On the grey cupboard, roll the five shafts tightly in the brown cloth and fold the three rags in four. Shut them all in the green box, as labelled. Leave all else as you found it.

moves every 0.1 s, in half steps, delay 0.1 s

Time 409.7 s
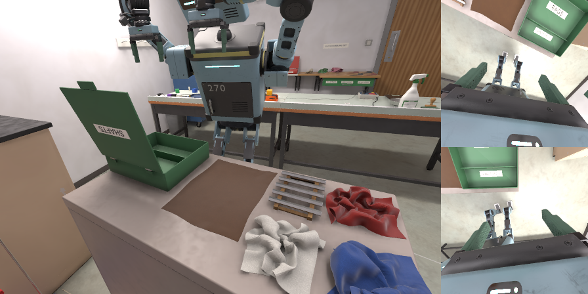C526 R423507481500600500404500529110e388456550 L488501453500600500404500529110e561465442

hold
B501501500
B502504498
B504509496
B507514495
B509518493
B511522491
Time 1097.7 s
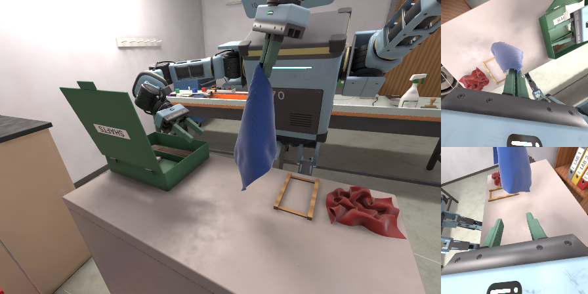C526 R478559396576551459453500412049e429521494 L524514368475596509458481589002e614470364

L502502501520484510500
L504502500520484510500
L503502502521482508500e524512492
Re499494497 L502500501521482508500
L502502501520482510500
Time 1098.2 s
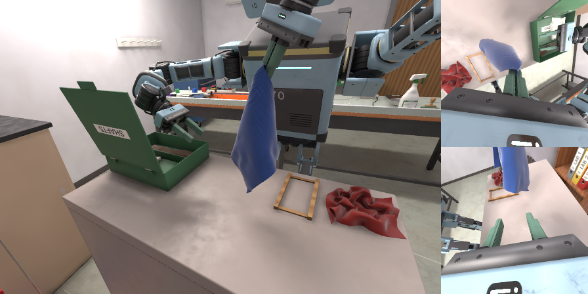C526 R478559396576551460453500412049e429521494 L524514368465591520448463577002e619474361

L503502499520482510500
R500500500 L504502500520482510500
L503502502520484510500
L502502501520484510500
L503502499520482510500
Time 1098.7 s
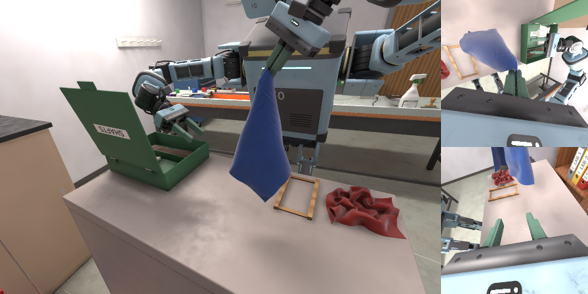C526 R478559396576551459453500412049e429520494 L525515369451582531440443557002e628480358

L503502499520482510500
L503502502520484510500
L503502502520484510500e527512498
L502502501520482510500
L503502499520482510500
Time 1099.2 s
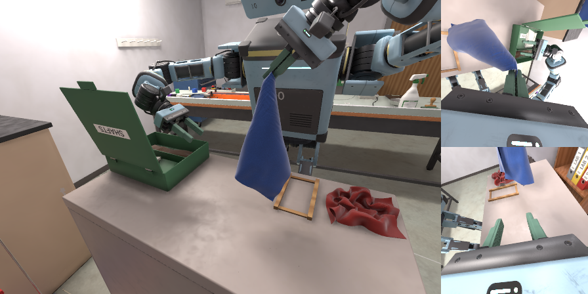C526 R478559396576551459453500412049e429520494 L526515369438570535439429534002e636484357

L503502499518484509500
L502500501511490505500
hold
hold
hold
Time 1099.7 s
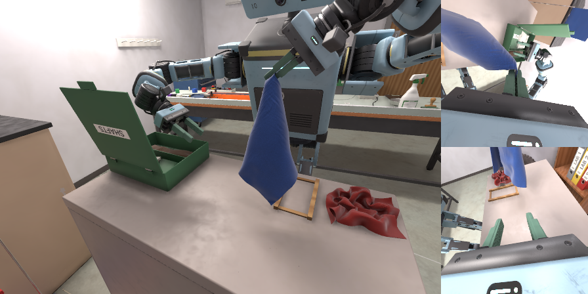C526 R478559396576551459453500412049e429520494 L526515369433564536440424523002e639487357

hold
hold
hold
hold
hold
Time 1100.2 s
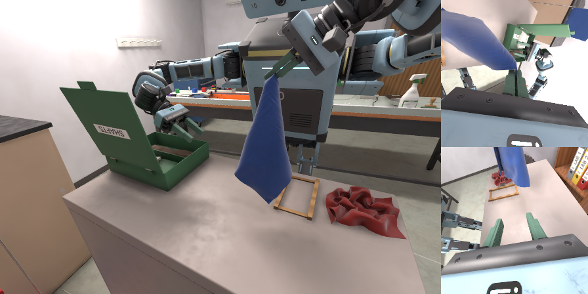C526 R478559396576551459453500412049e429520494 L526515369433564536440424523002e639487357

hold
hold
hold
hold
hold
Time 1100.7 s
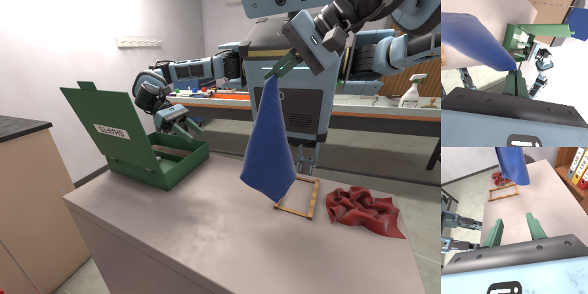C526 R478559396576551459453500412049e429520494 L526515369433564536440424523002e639487357

hold
hold
hold
hold
hold
